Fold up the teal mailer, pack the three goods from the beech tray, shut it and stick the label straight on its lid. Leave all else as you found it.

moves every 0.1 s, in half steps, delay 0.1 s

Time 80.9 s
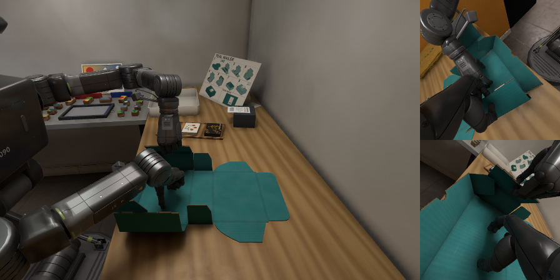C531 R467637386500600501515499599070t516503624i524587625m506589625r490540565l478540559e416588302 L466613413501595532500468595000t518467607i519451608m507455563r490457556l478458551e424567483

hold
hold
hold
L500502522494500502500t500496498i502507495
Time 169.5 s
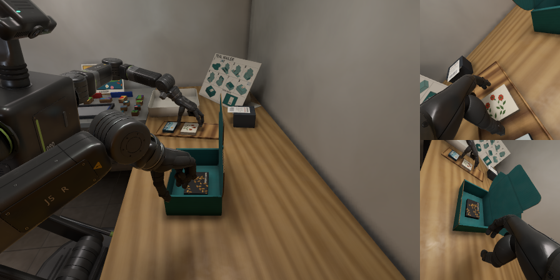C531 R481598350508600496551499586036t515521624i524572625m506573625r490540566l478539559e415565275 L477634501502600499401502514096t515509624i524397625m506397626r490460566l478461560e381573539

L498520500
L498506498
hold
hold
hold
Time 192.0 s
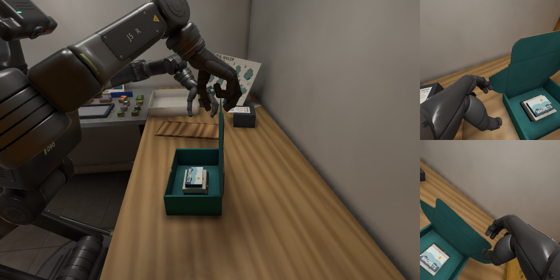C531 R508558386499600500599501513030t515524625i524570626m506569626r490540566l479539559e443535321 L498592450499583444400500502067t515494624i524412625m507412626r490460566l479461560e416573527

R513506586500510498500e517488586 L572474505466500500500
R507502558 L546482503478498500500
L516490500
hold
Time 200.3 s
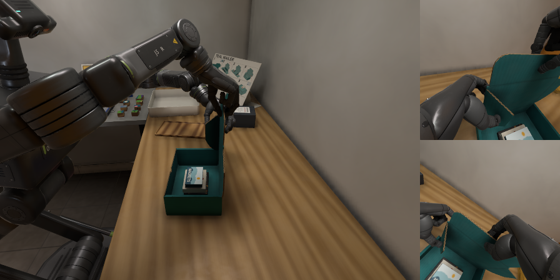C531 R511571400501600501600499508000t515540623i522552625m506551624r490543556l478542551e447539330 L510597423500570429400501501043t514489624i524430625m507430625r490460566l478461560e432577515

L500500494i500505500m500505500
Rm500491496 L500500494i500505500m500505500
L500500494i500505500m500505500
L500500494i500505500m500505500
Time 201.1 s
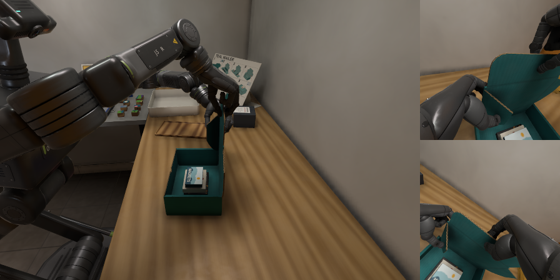C531 R511571400501600501600499508000t515540623i522552625m508551624r490543556l478542551e447539330 L510597422500570429400501501031t514489624i524443626m507443626r490460566l478461560e433577514

L500500494i500506500m500506500
L500500494t502495500m500501500
L498500492t502482498i498505497m499505496r500500499l501500499
Lt503470495i497510495m499510494r500500497l501500497
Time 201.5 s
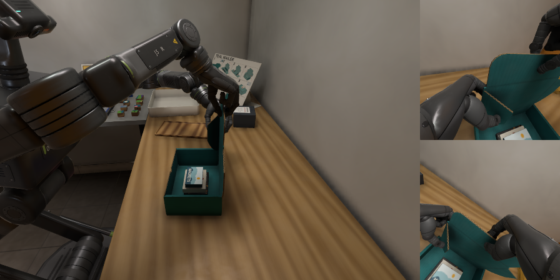C531 R511572400501600501600499508000t515540623i522552625m508551624r490543556l478542551e447539330 L511598421500570429400501501025t514486624i524447626m506446625r490460566l478461560e433577513

Lt503464490i496514492m498515491
Lt502475493i497515493m499515492r500500497l501500497
Lt501481494i496518493m497517492r500500497l501500497
Li495516494
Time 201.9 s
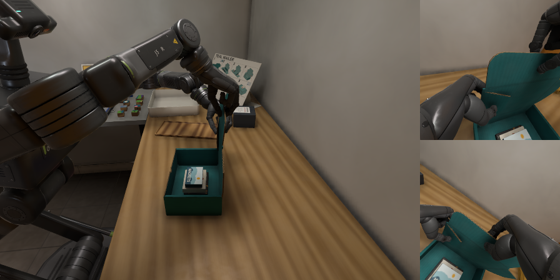C531 R511572400500600501600499508000t515540623i522552625m508551624r490543556l478542551e447538330 L511598421500570429400501501002t516468622i526452624m506451623r490460562l479461556e433577513

Lr500500497l500500498
Li496515493m498515491r500500497l500500498
Lt501480492i496515492l500500498
hold
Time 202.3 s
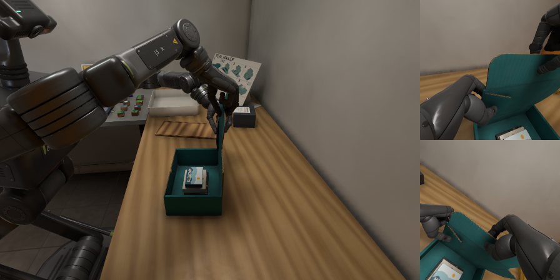C531 R511572400500600501600500508000t515540623i522552625m508551624r490543556l478542551e447538330 L511598421500570429400501501002t515469623i523453624m506453624r490460558l479461553e433577513

R498514498t499520492i498486494m498492496 Lt500485495i497512494m498512493r500499499l500499499
R498508498t500507498i500495498m499497499 L492498498502502502500t500495499i498504499m499504498r500499500l500500501
R498504498t500499500i500501500m500501500 Lt500500501i499499500m500499500r500500501l500500501
R500500498i499502500 L492498500t500501500i499499500m500498500
Rt500499499i499502500m501503500 L492500500500500500500t500502500i500495501m500498500
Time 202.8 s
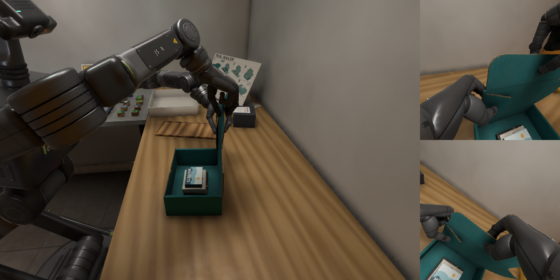C531 R511572400500600500600500508000t515537624i523553625m508552624r490543556l478542551e447539330 L511597421499570429400500501005t515471623i522452625m506451625r491460559l479461553e433577513

R498496492t500499499i500503500m501503500 L490500500t500502499i500498499m500498499
R498494486t500496500i500507500m501508500r500499501l500499501 L490500500t500504499i501492499m500493499r500500501l500500501
R498492472t499488501i501513501m499512501r500499502l501498503 L492500500t500509500i501483497m500479500r500500502l500500502
R499490464t500480501i501517501m500514501r500498506l501498505 L492498504t501514501i500478498m500480500
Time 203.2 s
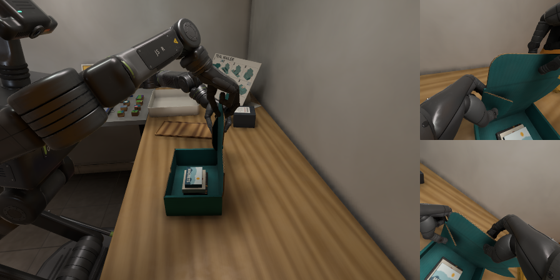C531 R511571398500600500600500508009t515534623i522557625m509557624r490542556l478541551e446539328 L509598422499570429400500501016t514476623i523445625m507445624r491460560l478461554e432577514

R499490454t500479501i501518500m500518501r500499504 L492496516t501513501i500481499m500485500r500500502l500500502
R499490452502502500500t500488500i500513499m499515500 L490492530t501510501i500493501m500495500r500500502
R499492446504502500500t500496500i500508499m498510500r500498503l500500502 L487492542i501500502m500500501l500500502
R497494442506502500500r500498503 L487490548500502500500t501499501r500500502e470492528
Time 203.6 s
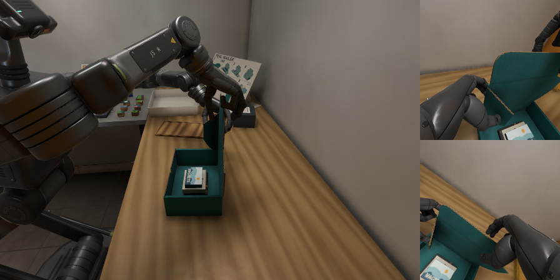C531 R511570390500600501600500507049t515513624i523577625m508577625r490541561l479539556e444539320 L508597426499570429400500501050t515491624i523426624m507427625r491460562l478461556e429577518

R497496436508500500500t500501500r500499503l500500502 L495484562506510500500t500494500m500501500r500500502l501500502
R497498432510500502500r500500502l500500502 L507474574510520498500t500492500i500501500
R499502430510502502500 L513466578516524498500t500493500r500500502l500500502
R499502430512502500500r500501501l500500502e473518440 L513462568520522498500t500494500
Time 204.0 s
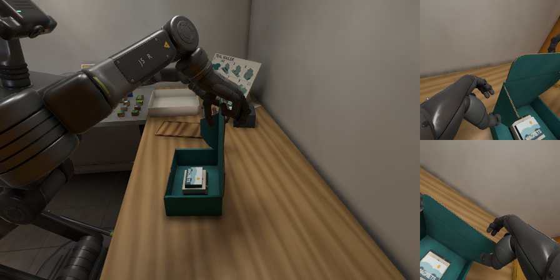C531 R511569377499600507600500507050t515514624i523579625m506579625r490539564l478539558e441543309 L508594439494573432400500510043t515486624i524427625m507428625r491460564l479461558e425575521

R497502428512502500500r500501501 L509450540528512496500t500495500l500500501
R495502426514502500500r500501501 L506440508534502494500t500496500
R497504428516502500500 L504434488538496495500
R501510428516502502500 L504436484540494495500
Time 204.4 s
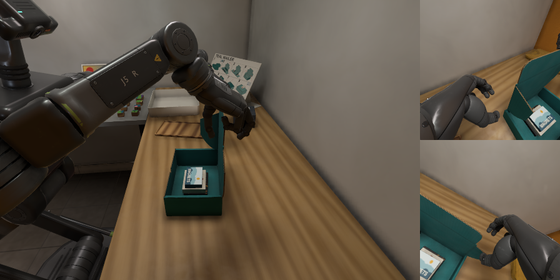C531 R511570364500599516600500505050t515514624i523579625m506579625r490540566l478539560e435547297 L510584447491585449401500516037t515480625i524428625m507428625r491460565l479461559e429567518

R503516436520502502500 L504440480540494493500e533434458
R505524444522502500500 L504444470540494493500
R509532456524504500500 L503450450540496495500
R511538464526504500500 L501460428538496495500
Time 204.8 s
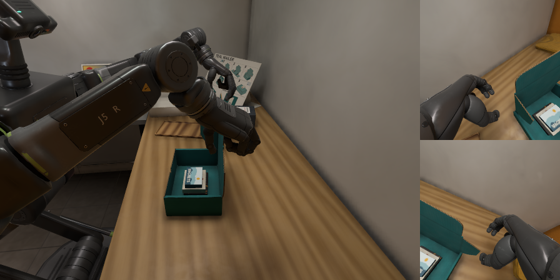C531 R512574352499596529600500504050t515514624i523579625m506579625r490540566l478539560e429555288 L511573443497596474401500512037t515479625i524428625m507428625r491460565l479461559e436554508

R514544476528502500500 L499476412532498496500
R514546484528502500500e486538480 L497488406524498496500
R514548492528504500500e488536484 L495496404518498498500e533464414
R514548494528504500500 L495498408514498498500
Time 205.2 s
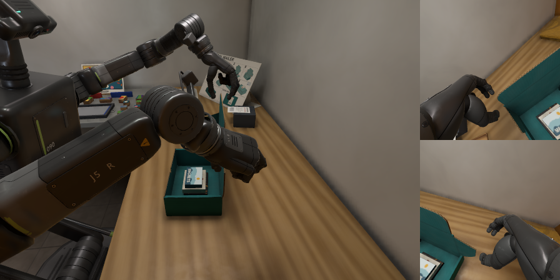C531 R515583348499588547600500502050t515514624i523579625m506579625r490540566l478539560e426563283 L512569426499600494401500511037t515479625i524428625m507428625r491460565l479461559e444545491

R516550494528502500500 L495498410
R516550494528502500500 L495502412504500498500
R516550496528502498500 L497504414
R514546496526504498500 L497504420
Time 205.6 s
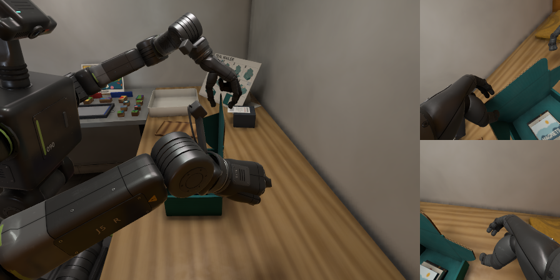C531 R519593347500577564600500500050t515514624i523579625m506579625r490540566l478539560e424572281 L511570408500600500400500510037t515479625i524428625m507428625r491460565l479461559e448542475

R508528496516502500500 L497500450
Le500496484
R498496504502500500500
hold
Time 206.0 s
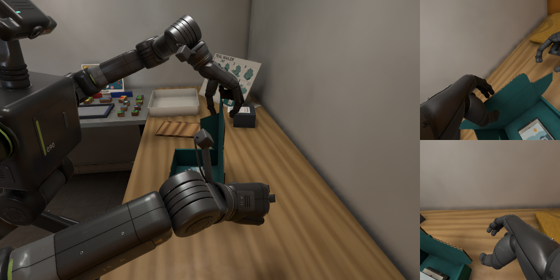C531 R521598346500571571600500499050t515514624i523579625m506579625r490540566l478539560e424576281 L511570399500600500401500510037t515479625i524428625m507428625r491460565l479461559e449541470

hold
hold
hold
R496496504
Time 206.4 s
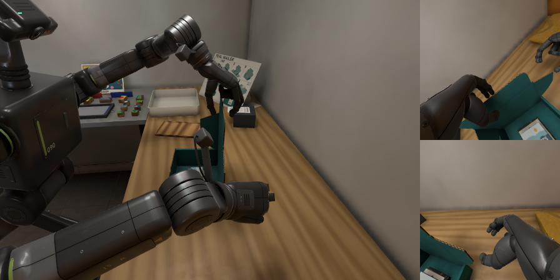C531 R520598346500570571600500499050t515514624i523579625m506579625r490540566l478539560e424576281 L511570399500600500401500510037t515479625i524428625m507428625r491460565l479461559e449541470

hold
hold
R498498502
hold
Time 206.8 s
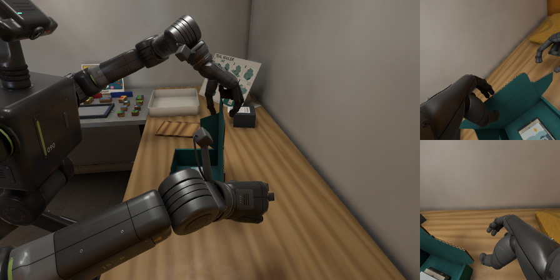C531 R520598347500570571600500499050t515514624i523579625m506579625r490540566l478539560e424576281 L511570399500600500401500510037t515479625i524428625m507428625r491460565l479461559e449541470

hold
R502498508500498500500 L494498500500498500500t500495500i500505500m500505500
R506498512500496500500e510496510 L492498498
R508498516500494500500 L494498498500498500500t500495500i500505500m500505500
R508496514498494498500 Lt499495500i500505500m500505500
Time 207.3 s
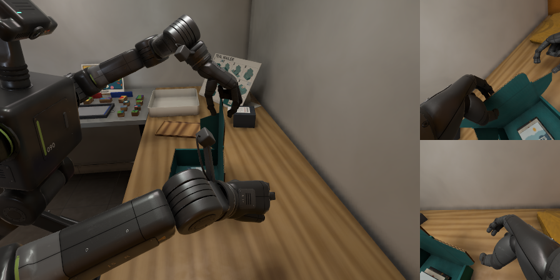C531 R521598348499570571600500501050t515514624i523579625m506579625r490540566l478539560e426575282 L510570399500600500400500509027t516475625i524432625m507433625r491460565l479461559e449541469

R506498514498494500500 Lt499495500i500505500m500505500
R506496514500494500500 Lt500495500i500505500m500505500
R508496516500494500500 Lt500495500i500505500m500505500
R506498514500494500500 Lt500495500i500505500m500505500
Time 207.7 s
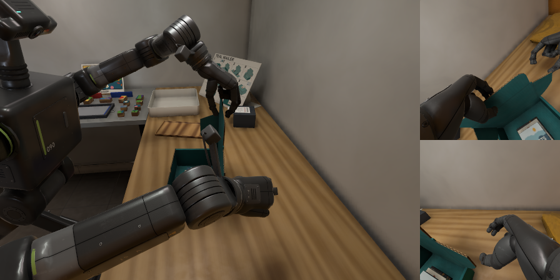C531 R523598351496570571600500506050t515514624i523579625m506579625r490540566l478539560e429576285 L511570399500600500400500509016t515469625i524438625m507439625r491460565l479461559e449541469

R504498514500494500500 Lt500495500i500505500m500505500
R502498512 Lt500495500i500506500m500505500
R500496512500496498500 Lt500495500i500506500m500505500
R498496512500496498500 Lt500495500i500506500m500505500
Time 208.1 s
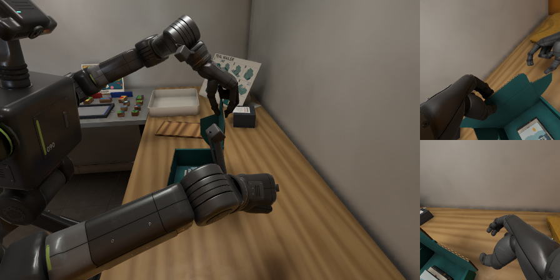C531 R524598353494570571600500509050t515514624i523579625m506579625r490540566l478539560e431576287 L510570399500600500400500509003t515463625i524445626m507445625r491460565l479461559e449541469

R496496512500496500500 Lt500494500i500505500m500505500
R494498512500496500500 Lt500493497i499504498m499502498
R494496512500496500500 L498504502t502481492i497509496m499507496r499499498l500500498
R496498512500496500500 L498510502t504470485i495514492m499512492r500500497
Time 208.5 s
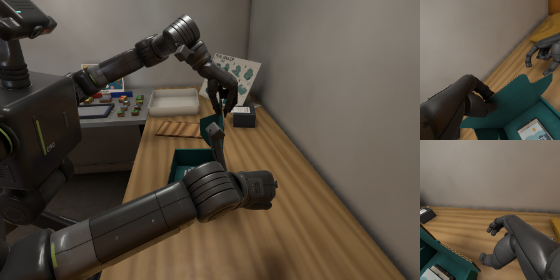C531 R523598355491570571599500512050t515514624i523579625m506579625r490540566l478539560e431577288 L510570399500600500400500509000t515461624i524447626m506448624r490460565l479461559e449541469

R496496512500496500500 L498514502t504469484i495516492m499513493l501500497
R496498512 L498518502i496517492r500500497
R498498508500498500500 L498518502r500500497l501499498
Lm498513493l501500498
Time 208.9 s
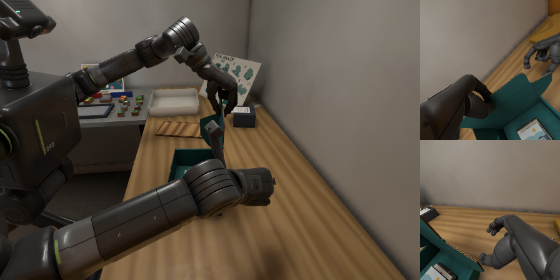C531 R523598357490570570599500514050t515514624i523579625m506579625r490540566l478539560e432577289 L510571399501600500400501509000t516459624i523447625m506448624r490460561l479461556e449541470

L498516502500500502500r500500497l500500498
L498516500
Lt501470485i495516493r500499497l500500498
R486498498498508500500
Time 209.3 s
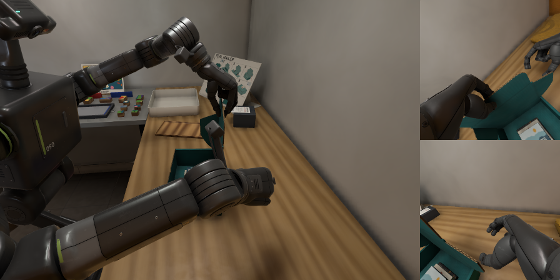C531 R523598357490570570599500514050t515514624i523579625m506579625r490540566l478539560e432577289 L510571399501600499400501508000t517460624i524447625m508448624r491460559l479460554e449542470

R466498493498522500500
R450496491500534500500 Lr499499499l500499499
R446496495500540500500
R448496505500540500500
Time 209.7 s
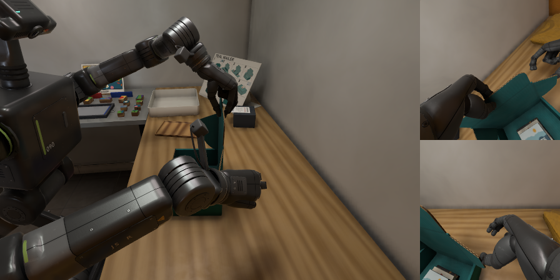C531 R516598355504571570600500494048t515517624i523579625m506579625r490540566l478539560e423574280 L510571399501600499400501509000t516460624i523447625m508448624r490459557l479460552e449542470

R448496517500540500500t500497500 Lr500499499l500499499
R456496533502530500500e486484490
R467496550t501496501
R483496562500496500500t502495501
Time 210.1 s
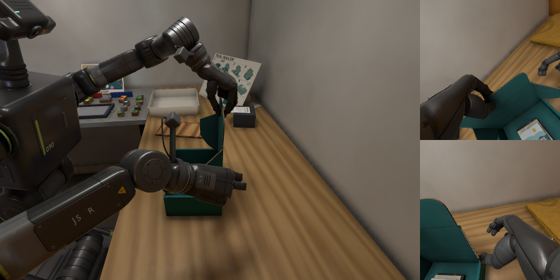C531 R507598360519570569597500474048t513516624i523579625m506579625r490540566l478539560e419570277 L510571399501600499400501508000t516459624i523447626m508448624r490458556l478459551e449542470

R497498568500480500500
R511500562500468502500t504497500
R521500554500462502500
R521496542500468500500
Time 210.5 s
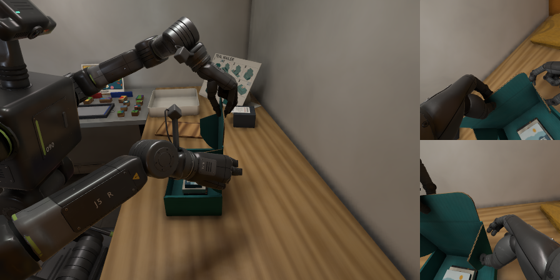C531 R508598372505571571600501493052t514513624i523579625m506579625r490540566l478539560e426571283 L510571399501600499400501508000t516459624i523447626m508448624r490458556l478459551e449542470

Rt504499500
hold
Rt504501500
Rt503502500
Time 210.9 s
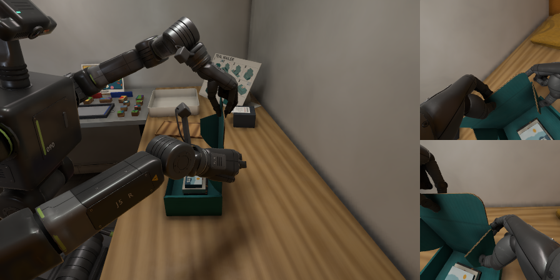C531 R509597374500571571600500500054t515511624i523579625m506579625r490540566l478539560e429571285 L510571399501600499400501509000t516459624i523447626m508448624r490458556l478459551e449542470

R500498502500500500500t502501500i500498500m500497500 Lt501471486r500499500
R500498504t500501500i500495500m500495500
R500500506m500495500
Ri500496500m500495500
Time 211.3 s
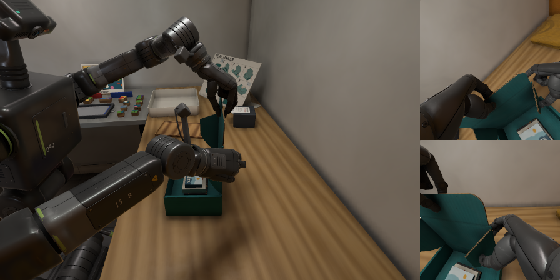C531 R509597375500570571600500500050t514511624i523576625m506575625r490540566l478539560e429571285 L510571399501600499400501508000t516460624i523447626m508448624r490457556l478459551e449542470

R500500506i500496500m500495500
R500500506i500496500m500495500
R500500506i500496500m500495500
R500500506i500496500m500495500
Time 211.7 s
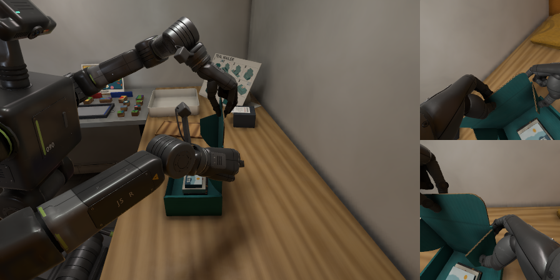C531 R509597375500570571600500500044t514511624i523571625m506569625r490540566l478539560e429571285 L510571399501600499400501508000t516460624i523447626m508448624r490457556l478459551e449542470

R498500506i500496500m500495500
R498500506i500496500m500495500
R500500506i500496500m500495500
R500500506i500496500m500495500
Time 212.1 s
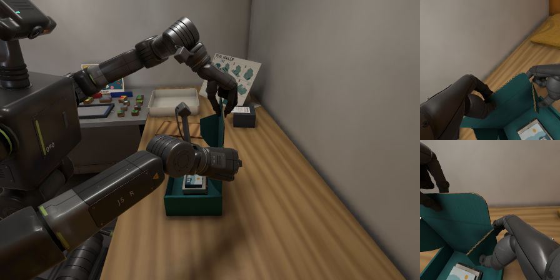C531 R509598376500570571600500500038t514511624i523566625m506563625r490540566l478539560e429571286 L510571399501600499400501508000t516460624i523447626m508448624r490457556l478459551e449542470

R500500506i500496500m500495500
Ri500496500m500495500
R500500506i500496500m500495500
Ri500496500m500495500
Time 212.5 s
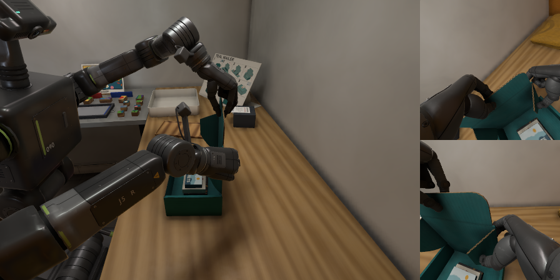C531 R509598377500571571600500500033t514511624i523561625m506557626r490540566l478539560e430571286 L510571399501600499400501508000t516460624i523447625m508448624r490457556l478459551e449542470

R500500506i500496500m500499500
Ri500495500
R498500508i500495500
R498502506i500495500 Lt500471486i497515493
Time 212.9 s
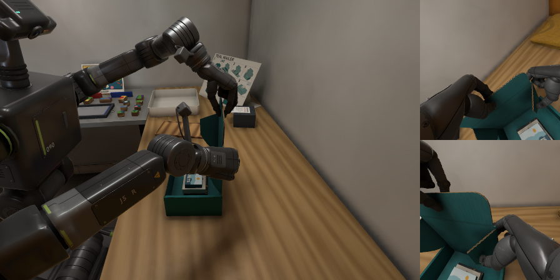C531 R509598377500571571600500500031t514511624i524556626m506557626r490540566l478539560e430571286 L510571399501600499400501508000t516460624i523447625m508448624r490457556l478459551e449542470

R498506506t502511500i500498499m500496499
R498510504t502523497i498492496m499491495r500500498l501500498
R498510504t503534493i497487494m499486493r500500497
R498508502t502531491i497484493m499484491l501500497
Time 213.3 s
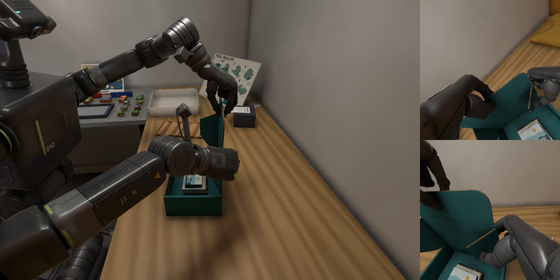C531 R510599378500570571600500500012t515527623i523553624m506553624r490540564l479539558e430572286 L510571399501600499400501508000t516460624i524448625m508449624r490457556l478459551e449542470

Rt502523493i496482493m498482492r500500497l501500497
Ri496483493m499483492r500500497
Rt501517494m501483492l500500498
Rr500500497l500500498
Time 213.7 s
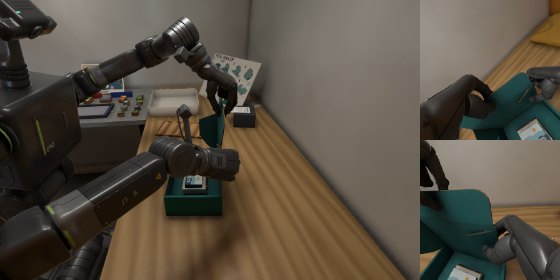C531 R510599378500570571600499500002t516533622i522549624m506549624r491540561l479539555e430572287 L510571399501600499400501509000t516460624i524448625m508449624r490457556l478459551e449542470

R494508502l500500498
R494510502t500518493r500501497l500501498 L500516500
R494512502
hold
Rt499518493r499501498l500501498
Li497514494
hold
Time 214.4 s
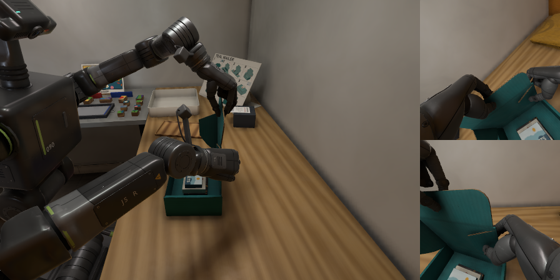C531 R510599378501570571600499500002t516532622i521549624m506549624r490542556l478541552e430572286 L510571399501600499400501509000t516460624i524448625m508449624r490457556l478459551e449542470

Rt498518494r500502499l500501499 L498516500500500498500t499472487i497512495m497512494
L490514500500500486500t498476489i496509496m497510495
L482512500498500474500t498478491i496508497m497509496
L476512502496500466500t498480492m498508497
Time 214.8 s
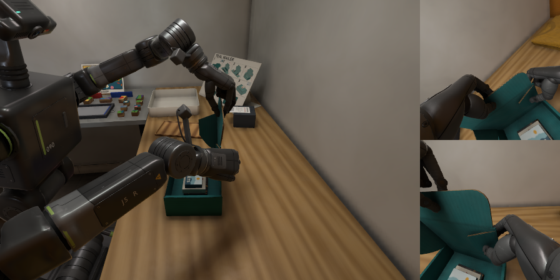C531 R510599378501570571600499500002t515532623i521548624m506548624r490543555l478542551e430572286 L509571399510600499401510508000t515460624i525447626m506448625r490457556l478459551e449542473

L474510504497500462500t498482493i496509496m500506497
Rt497519493 L474508504497500462500t499484494e490496532
L474508504497500462500
L476510504497500464500t499486494i497512495m499508496
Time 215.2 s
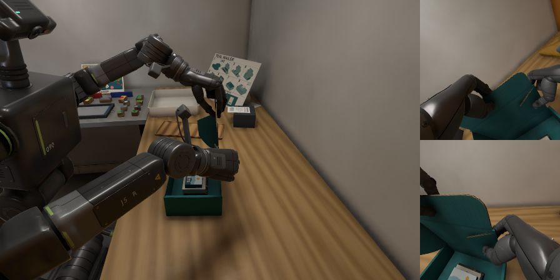C531 R509599378500570571600499500002t515530623i521546623m506547624r490543555l478542551e430572286 L505571399536593497407536507000t515458623i524445626m507446625r490457556l478459551e447541480

L478514504497500464500t498487495m499509496
Ri499490495m499488492 L480518504497500462500
L480522504497500462500
Rt498522492i499490495 L482526504499500464500t499488496
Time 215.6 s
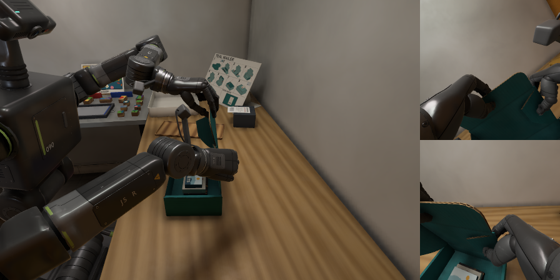C531 R509599378500570571600500500002t514529623i518545623m505546623r490543555l478542551e430572286 L501572399559580495420559506000t515458623i524445626m507446626r490457556l478459551e447544482

Ri501488494m499489493 L484530504499500464500e508520494
Rt498523492i500490495 L486534504499500464500i497512496
Ri498495498 L490540504497500464500
L494544504497500464500t502486494
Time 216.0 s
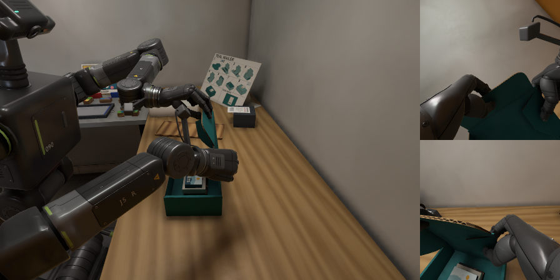C531 R509600378500570571600500500002t513529623i522545623m506546623r490543555l478542551e430572286 L498574399578562493438578505000t514457623i525444627m507445626r490457556l478459551e449547481

Ri498494497 L498546502497500464500
L498546502499500464500e516536472
Rt498521492i498492495 L500550502499500466500
L506556502499500466500
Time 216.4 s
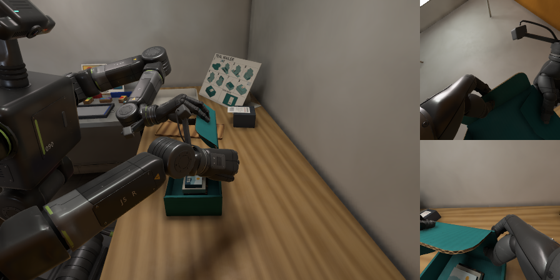C531 R510599378500570571600499500002t513531623i523547624m506547624r490543555l478542551e430572287 L497579399592539492462592502000t515455622i525442627m507443627r490457556l478459551e452554476

L510560502498500468500e516564476
Rt498519493i496492497m498487492 L510546502500500480500e512550486
Re500498498 L508526502500500492500
L506516502
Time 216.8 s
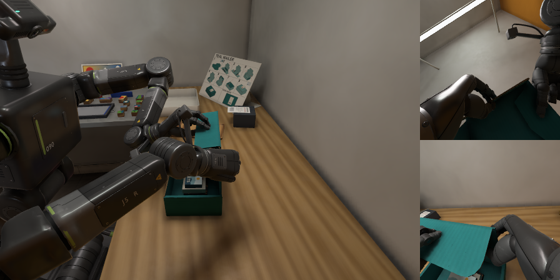C531 R510599377501570571600499500002t513532622i524548624m506548624r490543555l478542551e430572287 L498584399597522491478598501001t515458623i525443627m507442627r490457556l478459551e454562473

Ri496489494
hold
Rt500509497i499494497m499493496 L506508502504500514500t501493498i498507498m499507498
Rt501500500i502499500m500499500 L504494502504500530500t500501500i500501500m500501500
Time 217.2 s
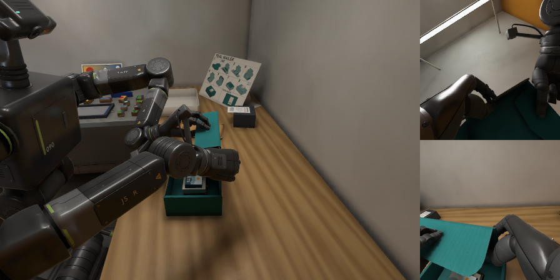C531 R510599378501570571600499500002t512532622i521549624m506549624r490543555l478542551e430571287 L498584399597523491477597501001t515458623i525443627m507442627r490457556l478459551e454562473

Rt500499500i502501500m500501500 L500482502505500540500i500499500m500499500
Rt500498500i501501500m500501500 L496472502505500544500t500501500i500499500m500498500e486458530
R494502502t500498500i500501500m500501499 L484464502503500544500t500501500i500498500m500498500e484452522
R496492502t500498500i500502500m500501499 L468456502503500542500t500503500i499498500m500497500
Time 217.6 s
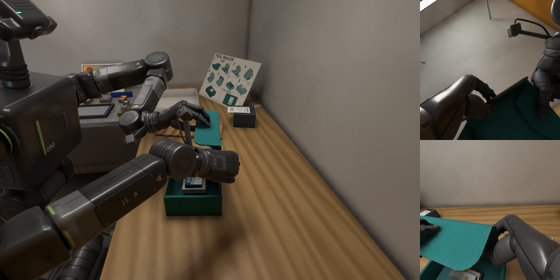C531 R510601377500570571600500500008t512528622i523551625m506552625r490543555l478542551e430571286 L497580399587549492451587504005t515460624i525440628m507440627r490457556l478459551e451554478

R496488500t501492501i500513500m500513500r500498504l500499503 L456452501503500540500t500510500i499491499m500493499r500502503l500501501
Rt502486501i501523501m500517500 L448446503503502540500t500515501i499487498m499489498r500503504l501502505
R496494500t504480501i500523501m500521501r500498507l501498506 L460444503503504538500t500519501i499482496m499486499r500502507
R494496500t504479500i500517500m500518501r500500504l500499503e500502500 L486436504505508538500t500520501i499484498m500485499l500501503e476454524
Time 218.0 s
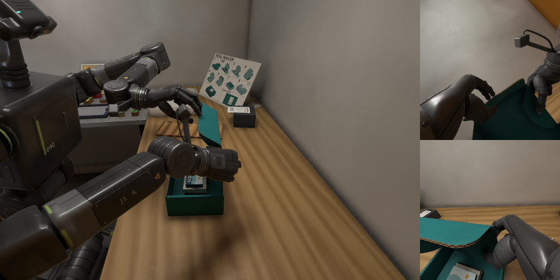C531 R509599377500570571600500500040t514514624i524571626m506568625r490541560l478541554e430571286 L487571399570571493430571507031t515474624i524427626m506429626r490460560l479461555e448546482

R494496500t503484500r500500503l500500503e498500498 L516436502505508538500t500517500i500488500m500487500r500500504l500500502e476460524
R494496500t502491499r500500502l500500502 L530436502505510540500i500494501l500500502e480466514
R496496500t503497500r500500502 L538450499505510538500r500500502l501501502
R496494500t502501500r500500502 L552460497503510538500r500500502l500500502
